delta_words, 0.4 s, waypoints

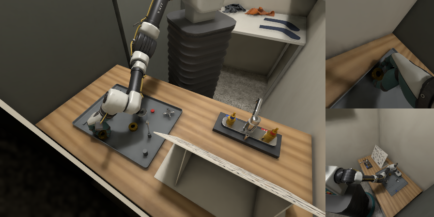R -296 569 344, -2 99 -12, -98 0 18, 23, tips 15 19 124, 16 71 125, 6 43 71, -10 40 63, -21 40 57. Base. Camera 589, -3 76 65, 100 4 0

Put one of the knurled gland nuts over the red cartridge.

R up 30 close 15t501513498i500488498m500500495r500500497l500500497 B500500500
